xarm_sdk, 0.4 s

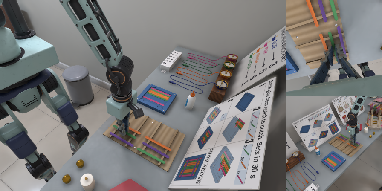R 474 153 39, 0 -1 -100, 11 -99 1, 9. Base. Camera 762 -125 606, -42 58 -69, 79 61 3
arm.set_servo_cartesian([474.3, 153.1, 38.8, 179.6, 0.3, 6.3])
arm.set_gripper_position(59)
base.move(0.0, 0.0, 0.0)

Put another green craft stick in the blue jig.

arm.set_servo_cartesian([470.4, 212.9, 53.8, 177.7, 0.3, 6.3])
arm.set_gripper_position(49)
base.move(0.0, -0.1, 0.0)
